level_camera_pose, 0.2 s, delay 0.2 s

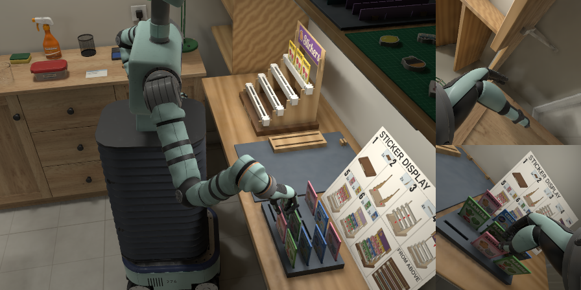R 171 860 805, 8 100 2, 98 -8 19, 9, tips 13 29 105, 17 50 105, 3 50 106. L -187 1115 1720, 45 82 35, -65 57 -51, 81, tips 13 10 103, 18 -89 104, 3 -90 105. Base. Camera 1844, 0 62 79, 100 1 0
R543715451508600502598492519009t500500500i500500500m500500500 L453779680545582535435557449081t500500500i500500500m500500500 B500500500

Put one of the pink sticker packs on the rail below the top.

R543716451508600502598492518009t499500500i500501500
